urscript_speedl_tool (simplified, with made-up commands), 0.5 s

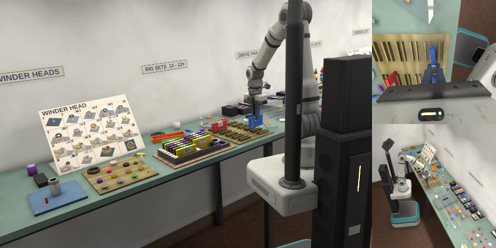R 315 424 1444, 0 100 0, 63 0 -78, 9. Base. Camera 509, -2 28 96, 100 8 0

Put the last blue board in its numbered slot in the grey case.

speedl(in_tool([-0.194, -0.016, -0.060, 0.00, 0.01, 0.04]), a=5)
rq_move(255)
set_base([0.000, 0.000, 0.000])
